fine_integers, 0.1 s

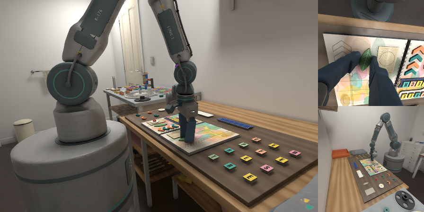R 392 29 37, -1 14 -99, -9 99 14, 29. Camera 186 -606 319, 17 96 -23, 98 -19 -7
39176,2883,3736,1404,-31279,-2225,2915

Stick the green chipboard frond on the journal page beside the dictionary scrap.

39194,2945,4025,1407,-31283,-2274,4066
